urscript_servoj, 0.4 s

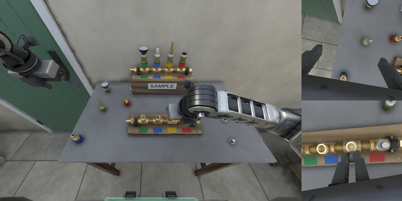R joints 52 39 -69 135 -136 101 73, 358 -108 116, 37 5 -93, 14 -99 0, 12. L joints 43 69 -26 119 -107 98 37, 426 340 223, 34 0 -94, -1 -100 0, 110. Torso joints 474. Base. Head 0 49. Camera 118 0 494, 66 0 -75, 0 -100 0
servoj([0.9151, 0.6834, -1.1973, 2.3516, -2.3650, 1.7625, 1.2758]) # right
rq_move(227) # right
servoj([0.7442, 1.2092, -0.4546, 2.0852, -1.8761, 1.7018, 0.6395]) # left
rq_move(0) # left
set_torso([0.474])
set_base([0.000, 0.000, 0.0000])
set_head([0.0000, 0.8553])

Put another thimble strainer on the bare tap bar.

servoj([0.9124, 0.6672, -1.2072, 2.2675, -2.3861, 1.7101, 1.2298]) # right
rq_move(232) # right
set_base([0.000, 0.000, 0.0001])
set_head([-0.0011, 0.8538])
